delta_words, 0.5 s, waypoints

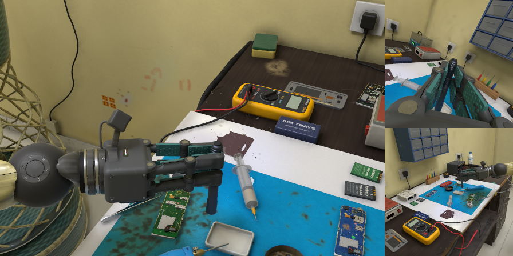R 23 413 458, 98 8 18, 19 -10 -98, 16. Camera 570, 0 60 80, 100 0 0

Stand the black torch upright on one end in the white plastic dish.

R left 6 down 16 near 12 tipaway 6 cw 6 tipright 3 close 16
